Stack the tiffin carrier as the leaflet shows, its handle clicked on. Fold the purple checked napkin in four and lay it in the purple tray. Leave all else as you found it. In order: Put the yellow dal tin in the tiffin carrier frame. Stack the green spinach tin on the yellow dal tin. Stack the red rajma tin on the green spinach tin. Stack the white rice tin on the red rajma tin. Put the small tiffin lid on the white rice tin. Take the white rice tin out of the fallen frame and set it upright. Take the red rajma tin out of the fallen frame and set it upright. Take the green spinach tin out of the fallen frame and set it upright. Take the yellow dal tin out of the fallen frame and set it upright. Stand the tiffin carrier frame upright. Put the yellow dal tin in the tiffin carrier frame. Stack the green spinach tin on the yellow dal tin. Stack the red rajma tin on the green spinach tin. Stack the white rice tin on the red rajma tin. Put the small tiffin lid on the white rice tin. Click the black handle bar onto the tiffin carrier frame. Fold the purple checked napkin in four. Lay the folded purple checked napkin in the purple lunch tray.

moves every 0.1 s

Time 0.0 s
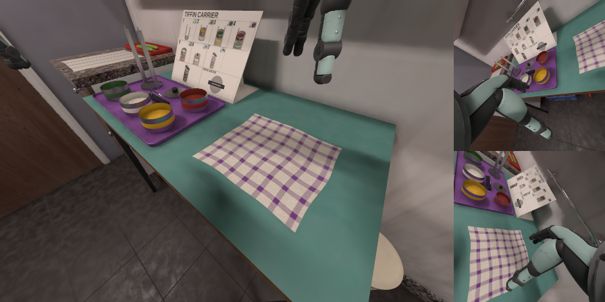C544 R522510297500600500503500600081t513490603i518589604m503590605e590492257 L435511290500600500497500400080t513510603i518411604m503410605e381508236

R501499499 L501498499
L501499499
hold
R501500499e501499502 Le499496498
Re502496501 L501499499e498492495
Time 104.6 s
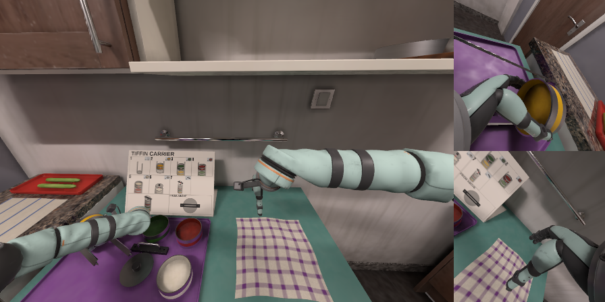C525 R524582338500600500503500600081t513490603i518589604m503590605e594533289 L377625345417518553540451577080t512512602i518405600m503405601e395573284

L510484507
L511482507e509492509
L512480507
L512479507
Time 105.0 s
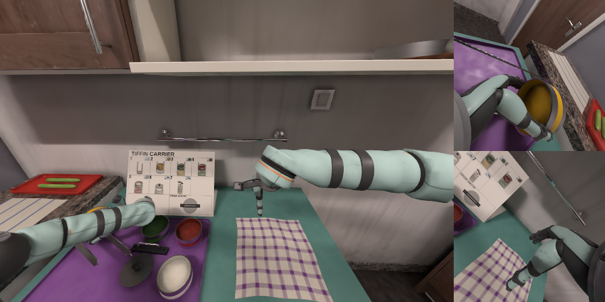C525 R524583338500600500503500600081t513490603i518589604m503590605e594533289 L381618349417518554540450577080t512512602i518404600m503405601e398570287

L510482506
L507486504
L504492501
hold
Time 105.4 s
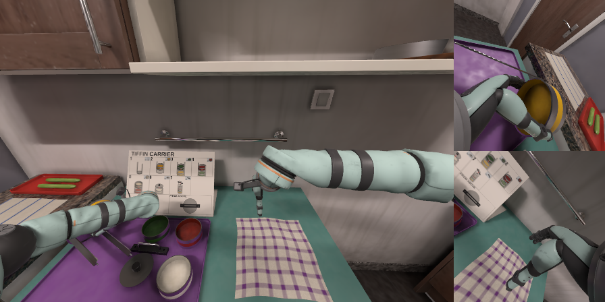C525 R524583338500600500503500600081t513490603i518589604m503590605e594533289 L384613351417518553539450577080t512512602i518404600m503405601e399568288

Li498519505m502509502
hold
hold
Le500515497
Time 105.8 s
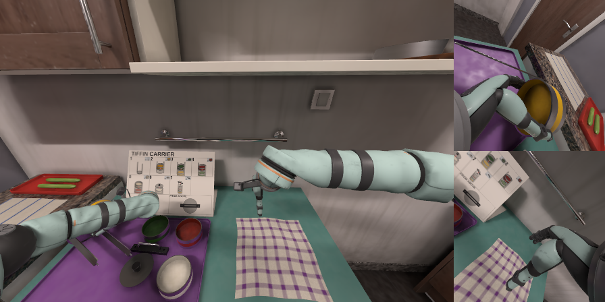C525 R524583338500600500503500600081t513490603i518589604m503590605e594533289 L384613351417517554540450577080t512512602i518404600m503405601e399568288

L502497499501500500500e499529493
Lt502478504e500534491
Le504535491
Le508536491
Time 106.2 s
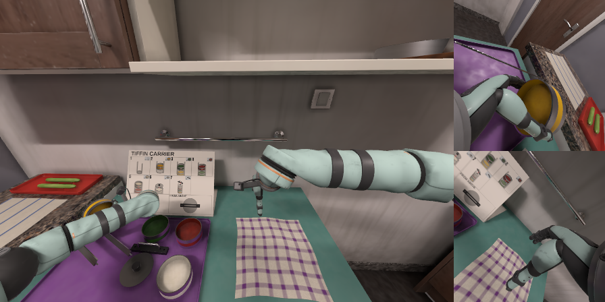C525 R524582338500600500503500600081t513490603i518589604m503590605e594533289 L384613351417518553539450577080t512512602i518405600m503405601e399581284

Le511535492
Le513531493
L502497498e515527494
Le516523496
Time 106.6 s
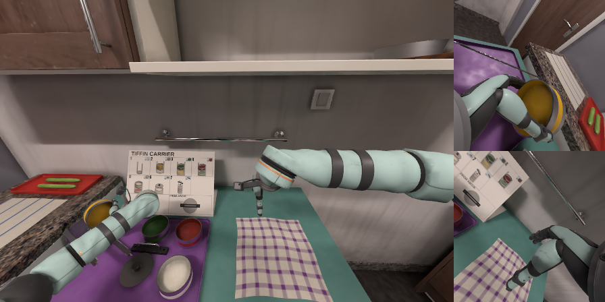C525 R524582338500600500503500600081t513490603i518589604m503590605e594533289 L384613351417518553539450577080t512513601i517406600m503405602e404595280

Le515519497
Le515516498
Le516515498
Le517514498
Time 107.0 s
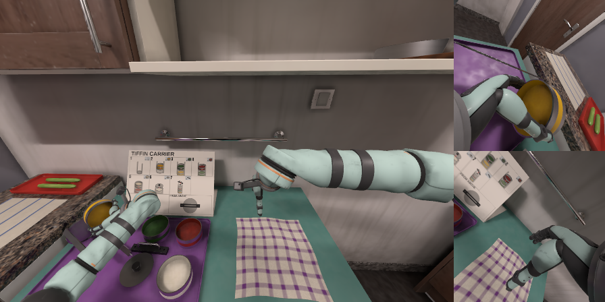C525 R524582338500600500503500600081t513490603i518589604m503590605e594533289 L384613351417518553539450577080t512513601i517406601m503405602e410604278

Le518513499
Le519512499
L501497499e520510500
Le520509500
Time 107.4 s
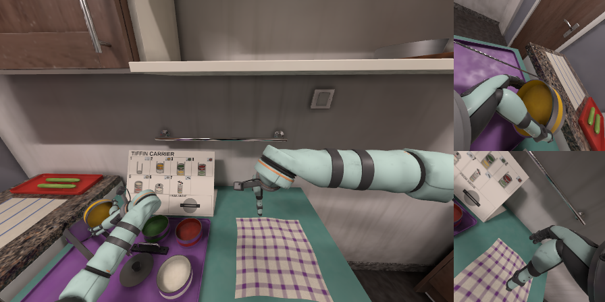C525 R524582338500600500503500600081t513490603i518589604m503590605e594533289 L384613351417518553539450577080t512513601i517406601m503405602e418610277

Le521509500
Le523507501
L501495498501499500500
L501493497501497498500
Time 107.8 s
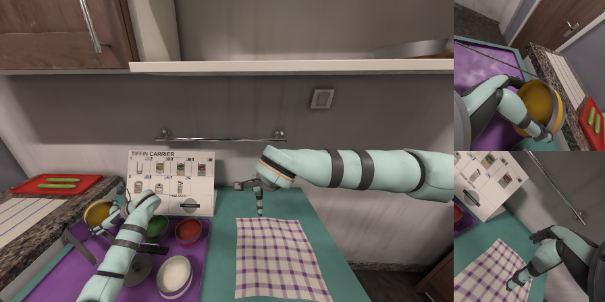C525 R524582338500600500503500600081t513490603i518589604m503590605e594533289 L384613351417518553538450577080t512513601i517406601m503405602e426613277

L501490496502495494500
L500487495502493490500
L500485495502491487500
L501483495502489486500t503477503m501507501e522483520
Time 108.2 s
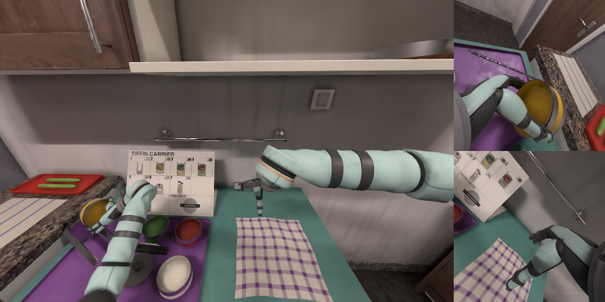C525 R524583338500600500503500600081t513490603i518589604m503590605e594533289 L384609349416530545522443579080t512513601i517406601m503405602e432609282

L501483494502489486500e523480520
L501483494503490486500
L500482494503490486500
L499483493502489485500
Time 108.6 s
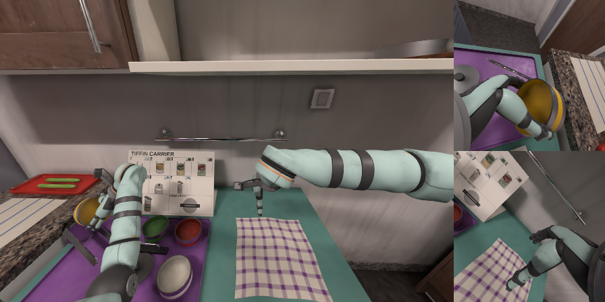C525 R524582338500600500503500600081t513490603i518589604m503590605e594533289 L384603347418547533496438578080t514511602i517404600m503404601e440600290

L499484492502489485500t500479503i498520505m501509502
L499485491502490486500
L497488488502490486500
L495492484503489486500t499480503i499521505e506474511
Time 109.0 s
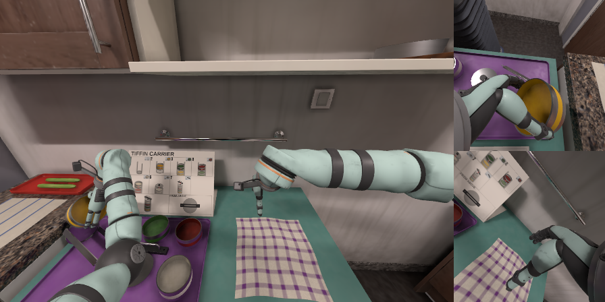C525 R524582338500600500503500600081t513490603i518589604m503590605e594533289 L383598342427565522469440574080t514511602i517404600m503404601e444588297

L493495480502489486500e506475510
L493496478502490486500e503475509
L492497478502490486500t498480503m502509502e500475508
L492497477502489486500e496473508
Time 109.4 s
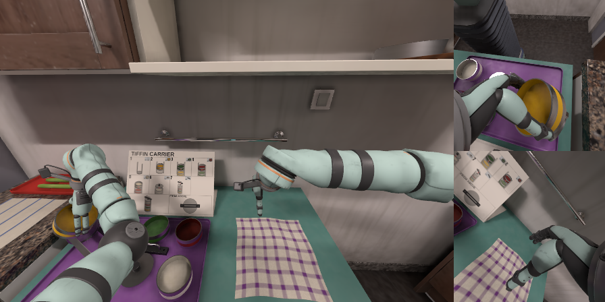C525 R524583338500600500503500600081t513490603i518589604m503590605e594533289 L380598334441579514445447564080t514512602i517405600m503405601e446578301

L492497477502489486500e493472507
L492497477502490486500e490471506
L491498477502490486500e486470505
L491497477502489486500e483470504
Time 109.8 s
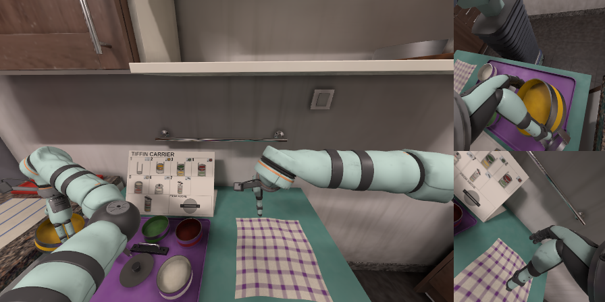C525 R524583338500600500503500600081t513490603i518589604m503590605e594533289 L377599324458590509425460552080t513512602i517405600m504405601e442565303

L492497477502489486500e480470502
L492498478502490485500e477470499
L492497477502490485500e474469496
L492498477502490486500t499479503i500520505e472472494
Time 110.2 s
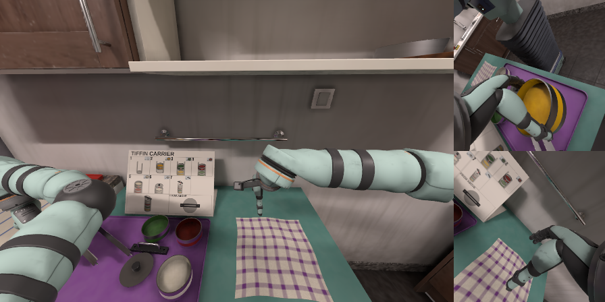C525 R524582338500600500503500600081t513490603i518589604m503590605e594533289 L374599314479598507410478537080t513512602i517405600m504405601e432551303

L493505481502491488500e473481493
L495514486501492490500
R501499499 L497523492501494492500
L499532498501496494500
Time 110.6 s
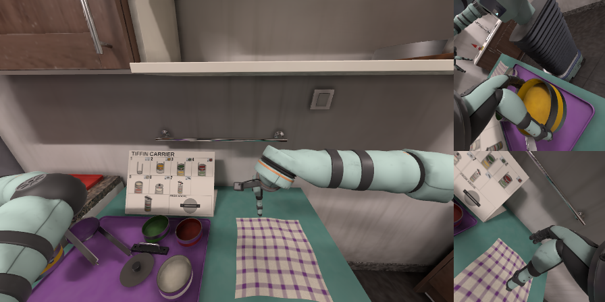C525 R524583338500600500503500600081t513490603i518589604m503590605e594533289 L372606308495600508404493526080t513512602i518405600m505405601e422548301

L500536500501497496500
L500536500501496496500
L501529499501497496500
L501519499501498498500
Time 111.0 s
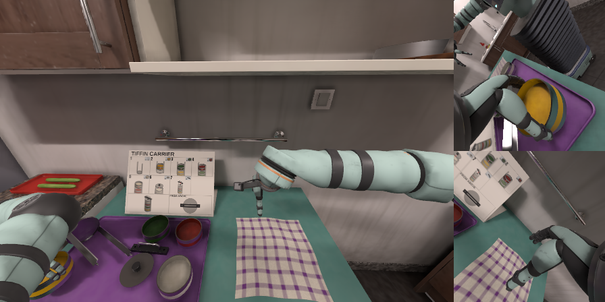C525 R524583338500600500503500600081t513490603i518589604m503590605e594533289 L372623309502600508402500521080t512512602i518405600m505405601e416559299

L501509499
L501501499500500500500
Lt500480503i498521505m499509501
hold
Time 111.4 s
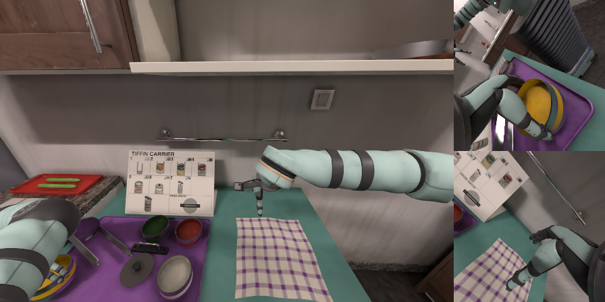C525 R524583338500600500503500600081t513490603i518589604m503590605e594533289 L372626309502600508402500520080t513512602i518405600m504405601e416561298

L501497499
L501501499501500500500
L501506499502500500500
L501508498503500500500
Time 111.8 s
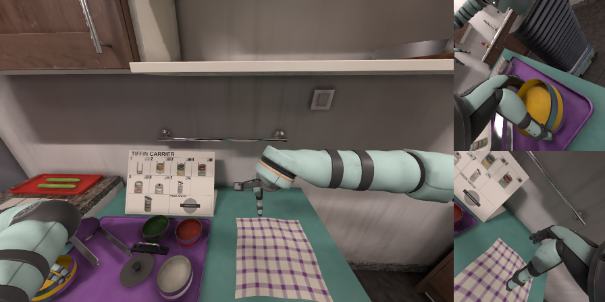C525 R524583338500600500503500600081t513490603i518589604m503590605e594533289 L372628309502599510402500520080t513512602i517405600m503405601e415562298

L502507498
L502506499501500500500
L501504499
L501501499
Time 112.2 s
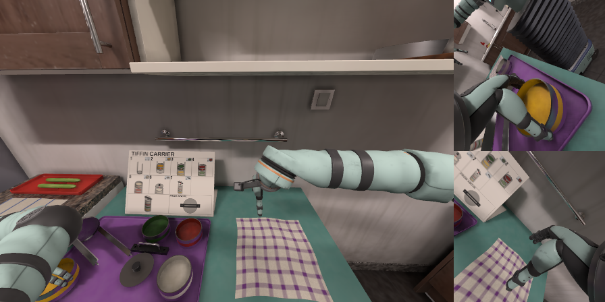C525 R524583338500600500503500600081t513490603i518589604m503590605e594533289 L372631309502599512402500520080t513512602i517405600m503405601e415565298

hold
hold
Lt499483503i500520505m501508502
L501498499t500492502i500509503m500503501
Lt500501500i499500500m500499500
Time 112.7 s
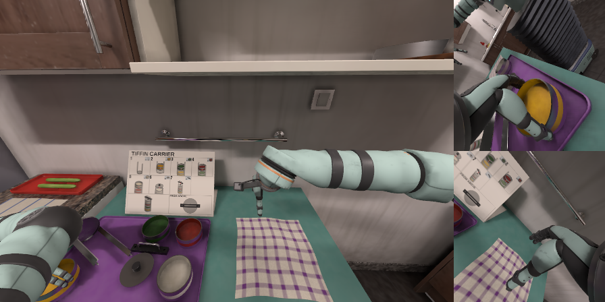C525 R524583338500600500503500600081t513490603i518589604m503590605e594533289 L372632309502599512402500520080t513512602i518405600m504405601e415565298

Lt500501499i499499499m500499499
Lt500501499i500498499m500498498
Lt500501499i500498498m500498498
Lt499503498i500496497m500496497
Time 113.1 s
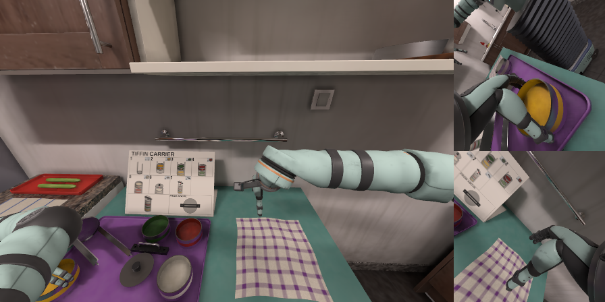C525 R524583338500600500503500600081t513490603i518589604m503590605e594533289 L372632309502599512402500520080t513515600i518402598m504402599e415565298

Lt500509494i500494496m500495497
Lt499508495m500496498
Lt500505497i500498500
Li500501501
hold
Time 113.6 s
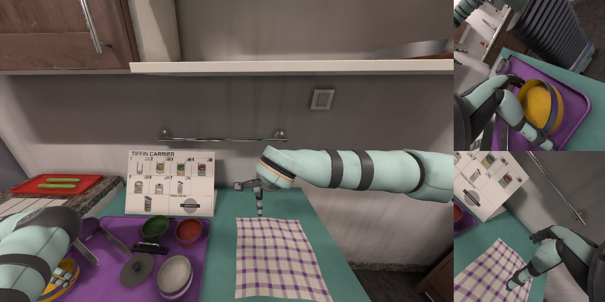C525 R524583338500600500503500600081t513490603i518589604m503590605e594533289 L372632309502599512402500520080t512523596i518397596m504398597e415565298

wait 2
L501497499
L501493498
L501486498t500499501m500500501
L501475499t500494503i500506504m500506504
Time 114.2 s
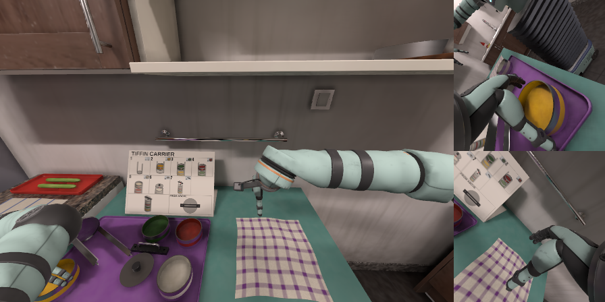C525 R524583338500600500503500600081t513490603i518589604m503590605e594533289 L372629309502599512402500520080t512523596i518398596m504398597e415563298

L501463499t500488507i500511507m500512507
L501456499i500511507m500512507
L501455499i500511506m500512504
L501464499t500494503i500512504m500511502
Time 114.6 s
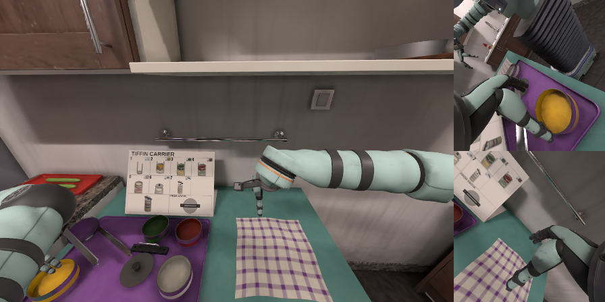C525 R524583338500600500503500600081t513490603i518589604m503590605e594533289 L372612309502599512402500520080t512512603i517409603m504410605e417550299

L501476499t500490502i500512502m500511501
L501487499t500489501i500510500m500513500
L501495499t500490501i500510500m500512500
Lt500489500i500510500m500512500
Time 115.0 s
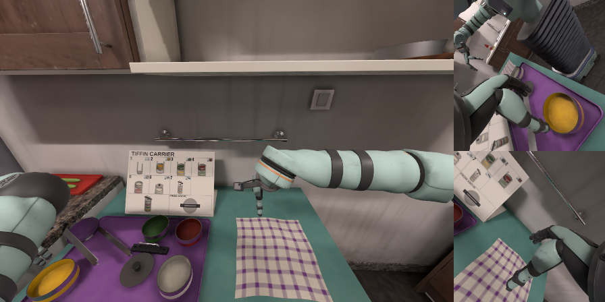C525 R524583338500600500503500600081t513490603i518589604m503590605e594533289 L372605309502599512402500520063t512501604i517424605m504425605e417545298

Lt500488500i500512500m500512500
Lt500489500i500510500m500505500
Lt500490500i500504500m500505500
Lt500496500i500503500
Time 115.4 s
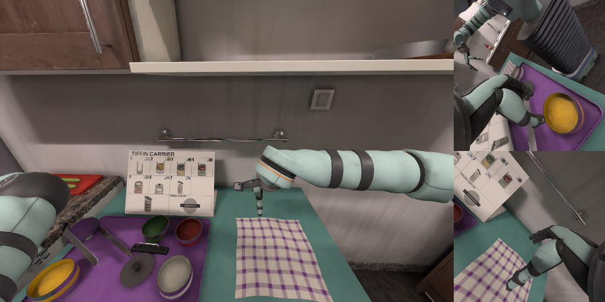C525 R524583338500600500503500600081t513490603i518589604m503590605e594533289 L372605309502599512402500520040t512488605i517436606m504435605e417545298

Lt500497500e501506501
Li500504500e502511502
Lt501488498i500509498m500505499e501511502
Lt501496499i500503499m500502499
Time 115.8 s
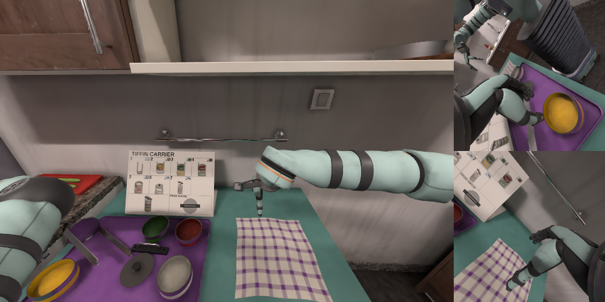C525 R524583338500600500503500600081t513490603i518589604m503590605e594533289 L372606309502599512402500520032t513484604i517440605m504438605e418548299

Lt500501500i500497500m500499500
Lt500505501
hold
hold
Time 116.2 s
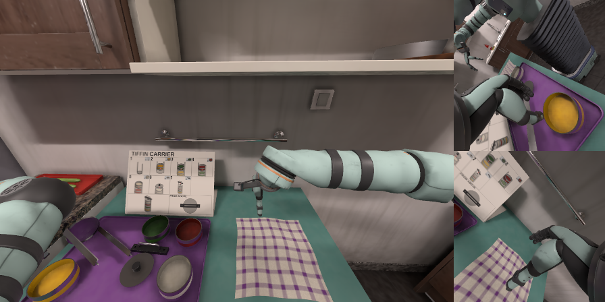C525 R524583338500600500503500600081t513490603i518589604m503590605e594533289 L372606309502599512402500520034t513484605i517437605m504437605e418549299

hold
L499497497498498502500
L494496493493493506500
L488494489486488511500e504513502
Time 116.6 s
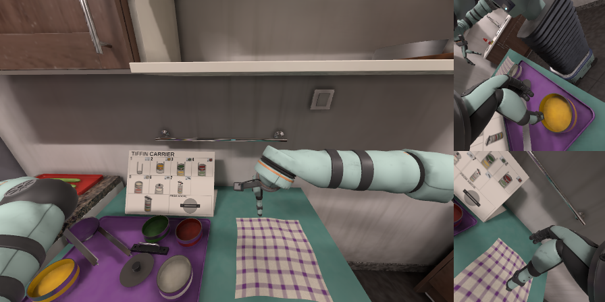C525 R524583338500600500503500600081t513490603i518589604m503590605e594533289 L369605307495600504401495513034t513484605i517437605m504437605e418549299

L484491486479482516500e505520503
L482486485475476522500e507524503
L483481486473471529500e510528503
L487477491473468536500e512532502
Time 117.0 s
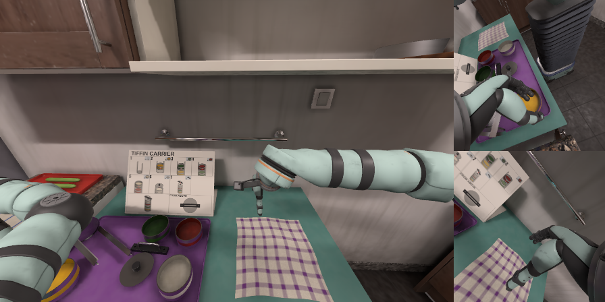C525 R524582338500600500503500600081t513490603i518589604m503590605e594533289 L360598299467585458411457484034t513484605i517437605m504437605e421559300

L494475499475466541500e514537500
L503475508480466546500e515539497
L513479517486468550500e517541495
L522487525493472551500e517542492
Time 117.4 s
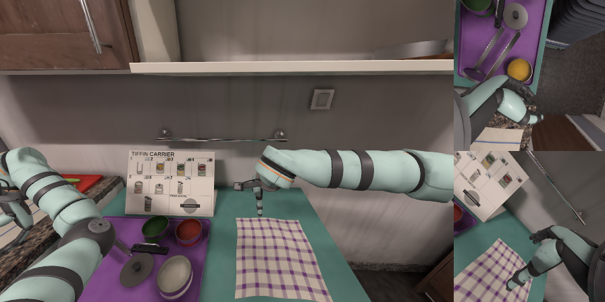C525 R524583338500600500503500600081t513490603i518589604m503590605e594533289 L362587304455537419476407471034t513484605i517437605m504437605e428576300

L531497530500477551500e518542489
L538505532505483549500e519539486
L541512530510489544500e518536485
L542518526513494537500e516532484
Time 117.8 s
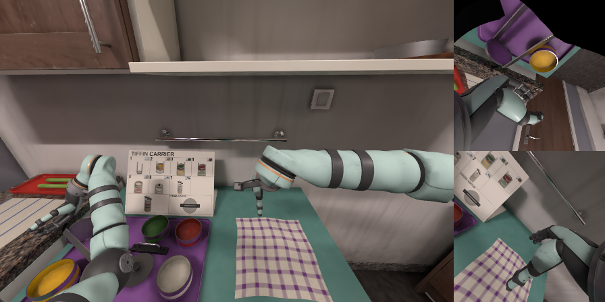C525 R524583338500600500503500600081t513490603i518589604m503590605e594533289 L379590318457513411548420465034t513484605i517437605m504437605e436594294

L540521522514498530500e515527485
L535520517514501524500e513521486
L529517512512502517500e510516489
L520512507509501511500e506509493
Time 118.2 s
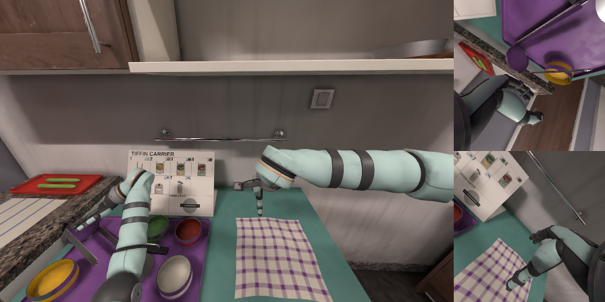C525 R524582338500600500503500600081t513490603i518589604m503590605e594533289 L393599325452514414570448452034t513484605i517437605m504437605e442605287

L510506503505500505500
L503501500
hold
L500498498500500500500
hold
L500498499
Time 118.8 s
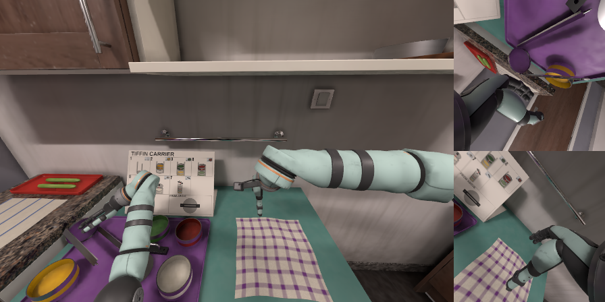C525 R524583338500600500503500600081t513490603i518589604m503590605e594533289 L395600326451515414572451450034t513484605i517437605m504437605e443606286

L501498502500502499500
L503497507501506497500
L507495514501512494500e496495504
L511492521500517491500e494494505
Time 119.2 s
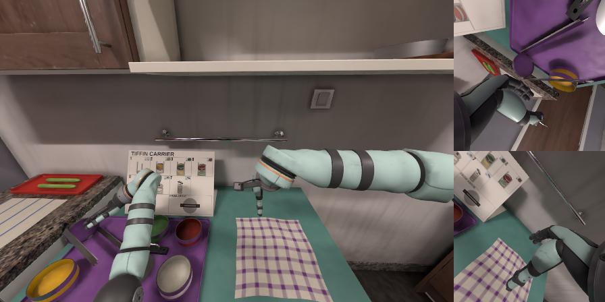C525 R524583338500600500503500600081t513490603i518589604m503590605e594533289 L396600330444519419564448443034t513484605i517437605m504437605e442605287

L516491527499522490500e493492507
L521490532498527489500e491491507
L526488534498532489500e488489507
L530487534499534490500e484488507
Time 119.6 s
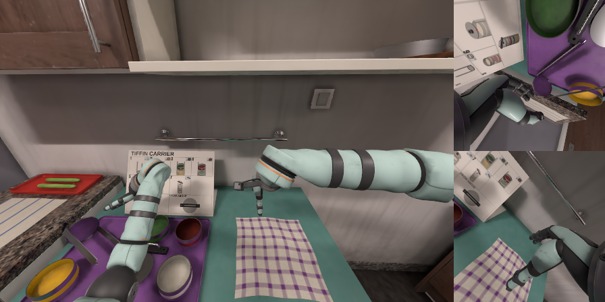C525 R524582338500600500503500600081t513490603i518589604m503590605e594533289 L404596345420528447528439426034t513484605i517437605m504437605e439602289

L530487531500533490500e478486507
L526488525502529490500e470484506
L521489517504524490500e461480504
L513492507505517488500e453477501
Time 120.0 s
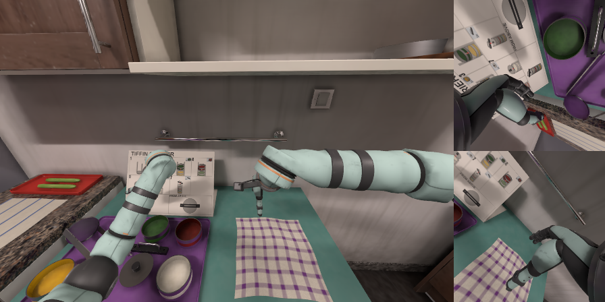C525 R523583338500600500503500600081t513490603i518589604m503590605e593533289 L416592359410541487485440421034t513484605i517437605m504437605e426595291

L506497496503510486500e449474496
L502504484499505486500e449472492
L498510474494501487500e452470488
L495514466490497487500e457471485
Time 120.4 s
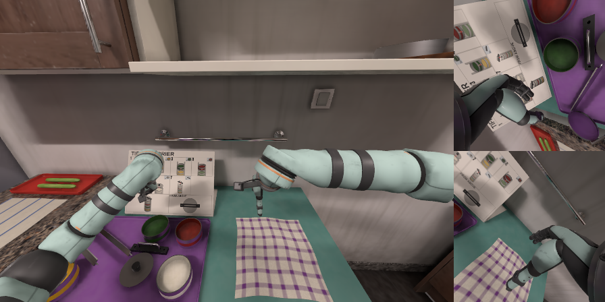C525 R524582338500600500503500600081t513490603i518589604m503590605e594533289 L418594354418557495466444424034t513484605i517437605m504437605e404584287

L493515461487494488500e464472484
L492515459486492490500e470475484
L491512460486490492500
L492509464487490494500
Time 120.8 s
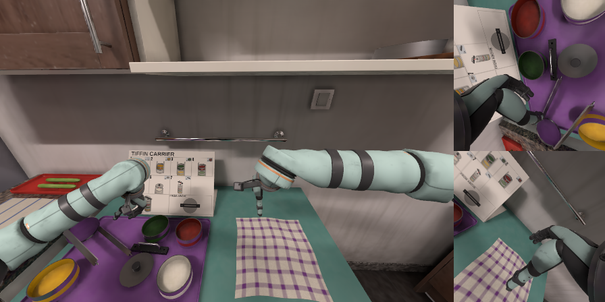C525 R524583338500600500503500600081t513490603i518589604m503590605e594533289 L415602336428565475465435433034t513484605i517437605m504437605e390573280

L494505471490492496500
L496502480493494498500
L498500490
L500499497499499499500
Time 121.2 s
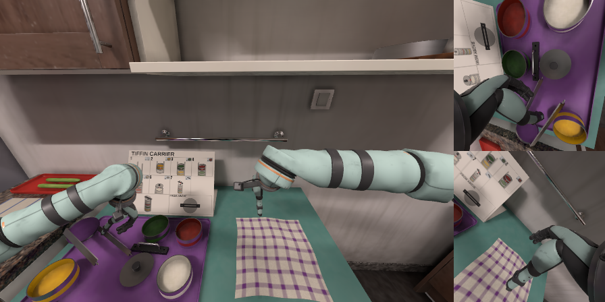C525 R524582338500600500503500600081t513490603i518589604m503590605e594533289 L413604328433564463468430437034t513484605i517437605m504437605e386568276

hold
hold
hold
L496502496
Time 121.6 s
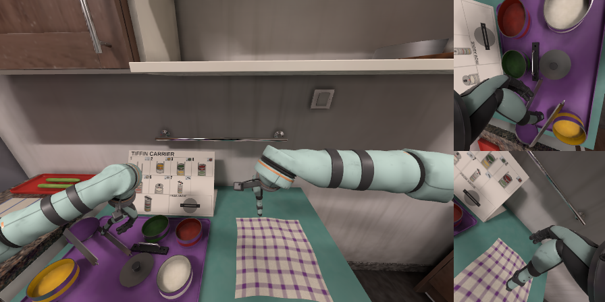C525 R524583338500600500503500600081t513490603i518589604m503590605e594533289 L413604327434565462467430437034t513484605i517437605m504437605e386568276

L491508493500500501500
L485515489
L480520487501500501500t500499500i500501500m500501500
L480520487
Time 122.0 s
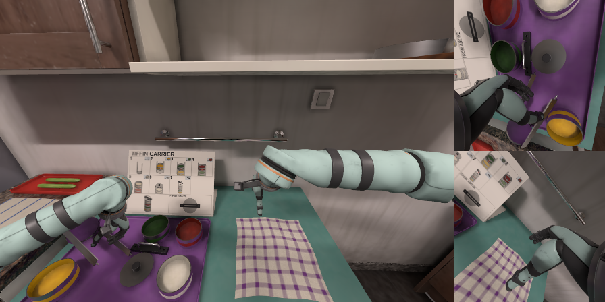C525 R524583338500600500503500600081t513490603i518589604m503590605e594533289 L405612323433564463468430437034t513484605i517437605m504437605e382573270

L483516489500500501500t500496500i500502500m500503500e493516484
L487512491t500494500i500505500m500505500
L490509493
L492507494t500496500i500505500m500504500
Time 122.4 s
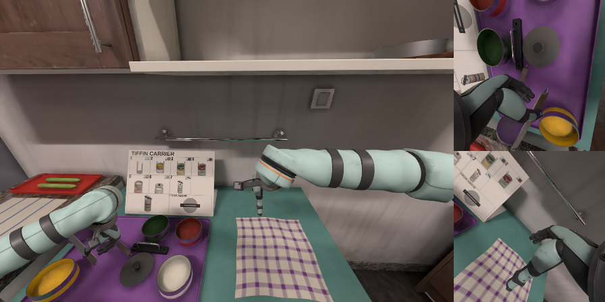C525 R524582338500600500503500600081t513490603i518589604m503590605e594533289 L399618319433564462469429437024t513479605i517442605m504442605e379577263

L493506495t500494498i500503499
L496502497t501481494i500511497m500506498
L499499498t500495499i500503500m500502500
Lt501488496i500509498m500505498
